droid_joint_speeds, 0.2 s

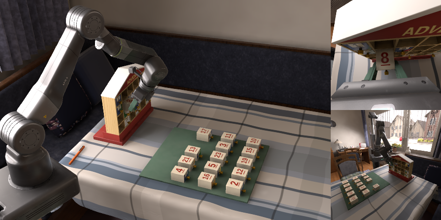R joints 2 53 69 31 74 -125, 595 37 172, -18 49 -85, 94 35 0, 45. Torso joints 499. Base. Camera -462 -1225 1134, 60 61 -52, 69 -72 -5

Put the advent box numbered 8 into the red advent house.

[-0.08, -0.04, 0.08, 0.03, -0.07, 0.04, 0.63, 0.000, 0.000, 0.000, 0.00]
